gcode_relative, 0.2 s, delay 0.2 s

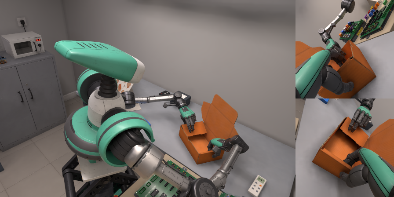R 534 -193 51, 3 4 -100, 16 99 4, 4, tips 15 39 123, 22 57 123, 6 58 123, -10 43 55, -22 42 50. L 534 22 60, 10 -54 -84, 26 83 -50, 51, tips 15 -14 125, 24 -83 125, 6 -78 125, -10 -40 63, -21 -40 57. Base. Camera -129 -663 843, 39 75 -54, 90 -44 5

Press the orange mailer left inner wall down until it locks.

T1 G91 G1 X0.0 Y0.0 Z0.0 A0.0 B0.0 C0.0 S0.0
T2 G91 G1 X0.1 Y0.8 Z-0.8 A0.9 B-0.2 C0.1 S28.8
T2 M100 (thumb) 0.6 -1.8 -0.2
T2 M100 (index) 0.1 1.2 -0.5
T2 M100 (middle) 0.0 1.2 -0.4
